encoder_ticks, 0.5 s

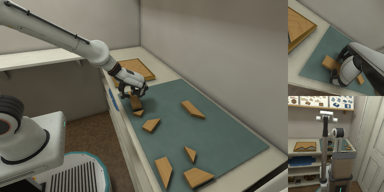R joints -6 -4 129 -31 23 29, 565 43 885, 0 0 -100, 99 -14 0, 20, tips 24 37 155, 24 95 157, 9 62 92, -14 58 83, -30 58 75. Torso joints 404. Base. Camera 398 -493 1326, 31 73 -61, 92 -39 0
1980,1999,3521,1701,2313,2377,20,24,37,155,24,95,157,9,62,92,-14,58,83,-30,58,75,404,0,0,2048

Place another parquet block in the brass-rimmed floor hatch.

1981,1991,3513,1717,2332,2349,6,25,51,150,26,81,151,9,64,89,-14,60,79,-30,59,73,404,0,0,2048
